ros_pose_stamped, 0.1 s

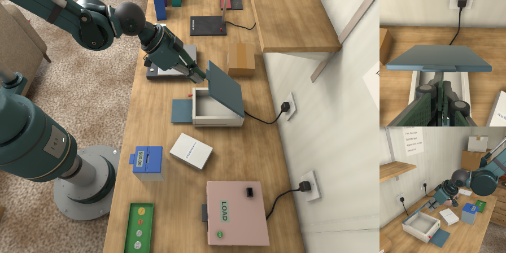R 783 144 983, 62 0 -78, 0 -100 0, 0. Camera 775 -386 1581, -3 48 -88, 100 1 -3
pose: {position: {x: 0.7831, y: 0.1442, z: 0.9826}, orientation: {x: 0.945, y: 0.000, z: 0.328, w: 0.001}}
gripper: {position: 0.0000}

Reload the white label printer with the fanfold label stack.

pose: {position: {x: 0.8224, y: 0.1436, z: 1.0099}, orientation: {x: 0.927, y: 0.000, z: 0.375, w: 0.001}}
gripper: {position: 0.0002}
